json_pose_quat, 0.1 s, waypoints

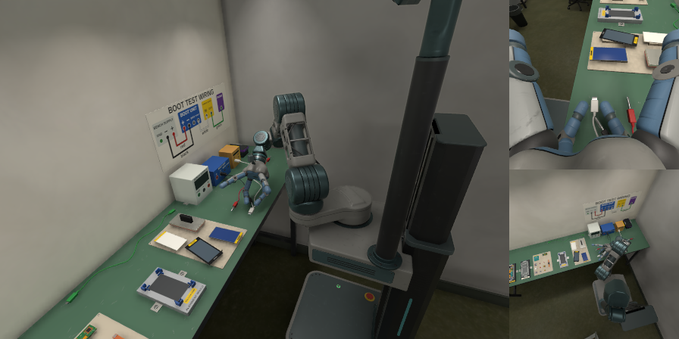R 416 74 60, -11 78 -61, 76 -33 -56, 136, tips 0 -126 136, 126 0 136, 0 28 157, -28 0 158. Base. Camera 6 752 635, 42 -76 -49, -89 -44 -9
{"arm": {"position": [0.416, 0.074, 0.060], "rotation": [0.417, -0.805, -0.399, -0.138], "gripper": 0.136, "thumb": [0.000, -0.126, 0.136], "index": [0.126, 0.000, 0.136], "middle": [0.000, 0.028, 0.157], "ring": [-0.028, 0.000, 0.158]}, "base": [0.000, 0.000, 0.000]}

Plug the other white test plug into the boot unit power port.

{"arm": {"position": [0.418, 0.074, 0.053], "rotation": [0.391, -0.821, -0.393, -0.136], "middle": [0.000, 0.029, 0.157]}}
